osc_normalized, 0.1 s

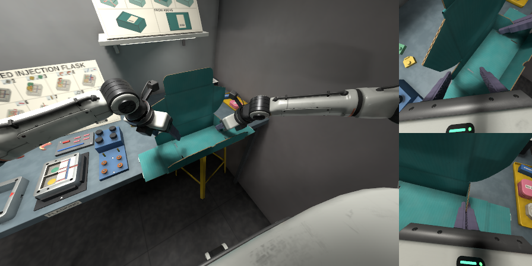R 562 -307 821, 62 13 -77, 22 -98 1, 2. L 543 -54 881, 35 -31 -88, -63 -78 3, 88. Base. Head -22 44. Camera 145 -31 1253, 67 -27 -69, -38 -93 0

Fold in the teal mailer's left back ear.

[0.000, 0.000, 0.000, 0.000, 0.000, 0.000, 0.99, 0.034, 0.021, -0.004, -0.022, -0.002, 0.053, -0.44, 0.000, 0.000, 0.000, 0.000, 0.000]
